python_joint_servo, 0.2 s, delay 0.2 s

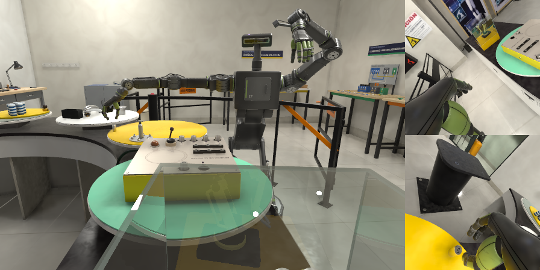R joints 68 93 -71 32 86 -52 11, 227 -896 179, -1 0 -100, 36 -93 0, 32, tips 15 23 124, 24 70 126, 6 70 125, -10 40 66, -22 39 59. L joints 131 28 -85 86 93 -97 58, 477 95 503, 0 0 -100, -100 0 0, 96, tips 15 12 123, 21 -106 124, 4 -106 125, -13 -107 122, -28 -104 102. Torso joints 378. Base. Camera 1628 -287 464, -96 -4 -27, -4 100 0
right.servo_j([1.185, 1.615, -1.247, 0.564, 1.505, -0.914, 0.194])
right.gripper.move(0.032)
right.move_thumb(0.015, 0.023, 0.124)
right.move_index(0.024, 0.070, 0.126)
right.move_middle(0.006, 0.070, 0.125)
right.move_ring(-0.010, 0.040, 0.066)
right.move_little(-0.022, 0.039, 0.059)
left.servo_j([2.280, 0.487, -1.478, 1.498, 1.620, -1.697, 1.018])
left.gripper.move(0.096)
left.move_thumb(0.015, 0.012, 0.123)
left.move_index(0.021, -0.106, 0.124)
left.move_middle(0.004, -0.106, 0.125)
left.move_ring(-0.013, -0.107, 0.122)
left.move_little(-0.028, -0.104, 0.102)
torso.move(0.378)
base.move(0.000, 0.000, 0.000)

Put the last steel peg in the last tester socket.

right.servo_j([1.084, 1.656, -1.405, 0.684, 1.655, -0.775, 0.299])
right.move_little(-0.021, 0.039, 0.060)
